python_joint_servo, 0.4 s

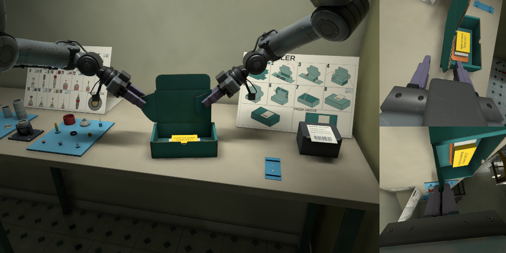R joints -3 41 -23 87 -64 2 -4, 310 -191 148, 2 76 -65, -100 2 0, 8. L joints 4 20 -24 83 -70 -18 -5, 335 34 154, -5 -76 -64, -100 7 0, 49. Torso joints 729. Base. Camera -628 -66 543, 89 -6 -46, -8 -100 -2
right.servo_j([-0.061, 0.719, -0.400, 1.524, -1.115, 0.038, -0.076])
right.gripper.move(0.008)
left.servo_j([0.067, 0.343, -0.416, 1.445, -1.218, -0.309, -0.087])
left.gripper.move(0.049)
torso.move(0.729)
base.move(0.000, 0.000, 0.000)

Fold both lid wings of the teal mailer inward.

right.gripper.move(0.000)
left.servo_j([0.176, 0.359, -0.411, 1.297, -1.260, -0.244, -0.132])
left.gripper.move(0.050)
